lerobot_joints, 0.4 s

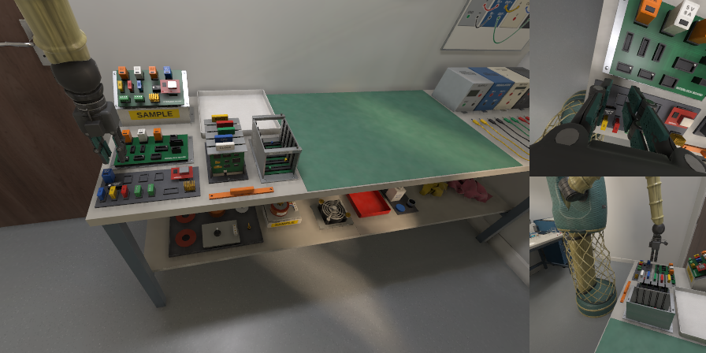R joints 119 -9 8 104 -14 -15 17, 689 -82 83, 1 0 -100, 13 -99 0, 29. Torso joints 807. Base. Camera 112 -412 580, 69 -13 -71, -9 -99 9
{"j1.pos": 118.6, "j2.pos": -8.7, "j3.pos": 8.4, "j4.pos": 103.5, "j5.pos": -13.9, "j6.pos": -14.9, "j7.pos": 17.5, "grip.pos": 26, "t1.pos": 807.0, "forward.pos": 0.0, "left.pos": 0.0, "turn_left.pos": 0.0}

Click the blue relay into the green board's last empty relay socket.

{"j1.pos": 118.6, "j2.pos": -11.6, "j3.pos": 8.8, "j4.pos": 106.9, "j5.pos": -12.7, "j6.pos": -11.4, "j7.pos": 19.3, "grip.pos": 26, "t1.pos": 807.0, "forward.pos": 0.0, "left.pos": 0.0, "turn_left.pos": 0.0}
